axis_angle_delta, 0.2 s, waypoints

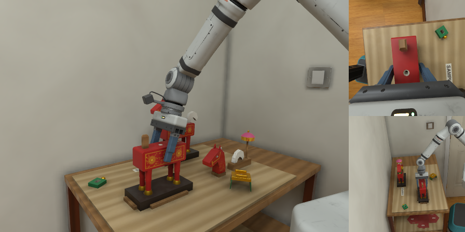R 507 313 955, -9 29 -95, 96 29 0, 66. Camera -80 515 1177, 91 -38 -17, -38 -92 2

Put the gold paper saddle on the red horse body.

position: 0.2 -0.4 1.5
